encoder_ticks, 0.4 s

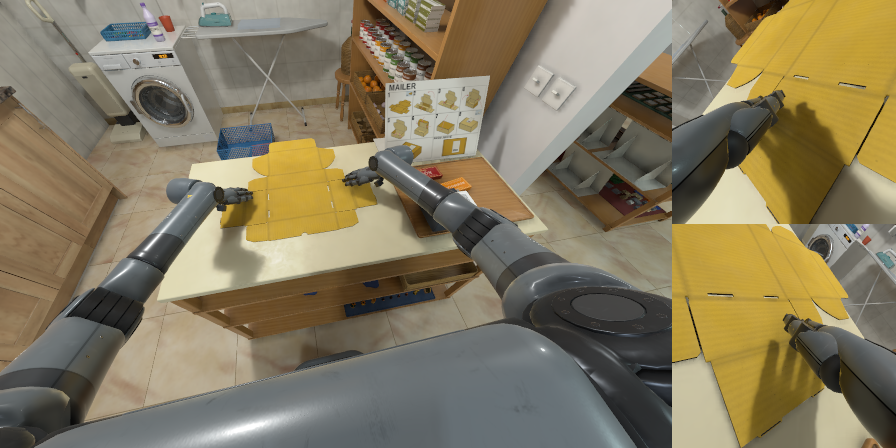R joints 41 34 -37 59 62 -52 -21, 690 -253 840, -8 -5 -100, 81 58 -9, 28, tips 58 103 74, 33 143 96, 6 153 101, -22 144 97. L joints 37 32 -35 63 50 -51 -7, 689 240 838, -7 4 -100, -89 45 8, 28, tips 58 -103 74, 33 -143 97, 6 -153 101, -22 -144 97. Torso joints 745. Base. Head -12 55. Camera 124 -15 1489, 56 -12 -82, -21 -98 0
2510,2436,1626,2721,2751,1460,1809,28,58,103,74,33,143,96,6,153,101,-22,144,97,2470,2412,1651,2769,2620,1468,1969,28,58,-103,74,33,-143,97,6,-153,101,-22,-144,97,745,0,0,2048,1912,2673

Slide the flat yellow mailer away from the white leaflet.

2325,2557,1654,3027,2708,1417,1877,27,58,103,74,33,143,96,6,150,105,-22,144,97,2292,2529,1683,3049,2621,1414,1969,26,58,-103,74,33,-143,97,6,-147,107,-22,-143,98,745,0,0,2048,1910,2672
